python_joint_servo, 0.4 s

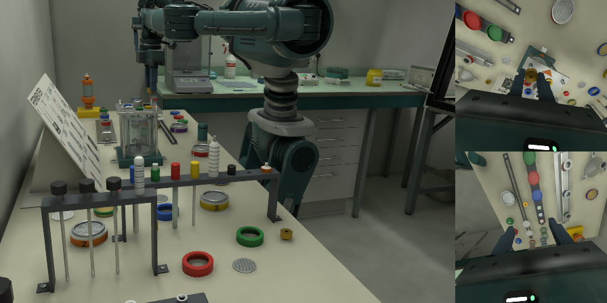R joints 85 85 -68 112 -84 106 -62, 362 -418 330, 0 0 -100, 100 -1 0, 69. L joints 88 -3 -89 85 -93 90 103, 391 -106 235, 1 0 -100, -27 96 0, 25. Torso joints 496. Base. Camera 568 1168 449, -32 -89 -32, -95 32 5
right.servo_j([1.480, 1.476, -1.190, 1.948, -1.463, 1.846, -1.078])
right.gripper.move(0.069)
left.servo_j([1.534, -0.052, -1.559, 1.480, -1.616, 1.579, 1.800])
left.gripper.move(0.025)
torso.move(0.496)
base.move(0.000, 0.000, 0.000)

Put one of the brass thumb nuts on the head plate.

left.servo_j([1.485, -0.055, -1.605, 1.476, -1.661, 1.530, 1.802])
left.gripper.move(0.001)
